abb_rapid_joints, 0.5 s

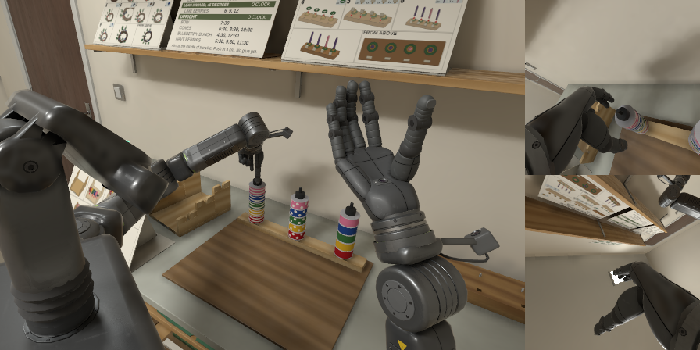R joints 53 14 -13 125 -95 21 -14, 369 -94 619, -7 7 99, 33 94 -5, 96, tips 15 -12 123, 21 106 124, 4 106 125, -13 107 122, -28 104 102. L joints 83 51 -55 77 37 -104 72, 576 475 241, 6 1 -100, -44 -90 -3, 78, tips 14 -2 124, 24 -97 125, 6 -92 125, -10 -40 66, -21 -39 60. Torso joints 302. Base. Camera 39 -307 692, 53 73 -43, 82 -58 2
T_ROB_R: MoveAbsJ [53.0,13.8,-12.6,124.9,-94.7,20.9,-13.5], vmax, fine, tool0;
T_ROB_R: g_MoveTo 96.0;
T_ROB_R: Set_thumb [15.0,-12.1,123.1];
T_ROB_R: Set_index [21.1,105.7,124.2];
T_ROB_R: Set_middle [4.0,106.4,125.3];
T_ROB_R: Set_ring [-12.5,106.7,121.6];
T_ROB_R: Set_little [-28.2,104.4,102.2];
T_ROB_L: MoveAbsJ [82.8,50.7,-54.9,76.7,36.8,-104.5,71.6], vmax, fine, tool0;
T_ROB_L: g_MoveTo 77.8;
T_ROB_L: Set_thumb [14.5,-2.0,124.4];
T_ROB_L: Set_index [23.6,-97.3,125.0];
T_ROB_L: Set_middle [6.4,-92.2,125.4];
T_ROB_L: Set_ring [-9.8,-40.4,66.2];
T_ROB_L: Set_little [-21.0,-38.8,59.7];
Set_torso [302.0];
Set_base [0.0,0.0,0.0];

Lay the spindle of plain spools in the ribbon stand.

T_ROB_R: MoveAbsJ [52.9,13.9,-12.6,125.0,-94.7,20.9,-13.5], vmax, fine, tool0;
T_ROB_R: Set_thumb [14.9,-12.0,123.1];
T_ROB_R: Set_index [21.1,105.6,124.2];
T_ROB_R: Set_ring [-12.6,106.7,121.6];
T_ROB_R: Set_little [-28.2,104.3,102.2];
T_ROB_L: MoveAbsJ [84.7,49.9,-54.6,75.4,36.7,-105.7,70.1], vmax, fine, tool0;
T_ROB_L: g_MoveTo 80.0;
T_ROB_L: Set_thumb [14.6,0.4,124.3];
T_ROB_L: Set_index [23.6,-94.0,125.0];
T_ROB_L: Set_middle [6.3,-94.0,125.2];
T_ROB_L: Set_ring [-9.9,-40.5,65.8];
T_ROB_L: Set_little [-20.8,-38.7,59.7];
Set_base [-0.1,0.0,0.0];
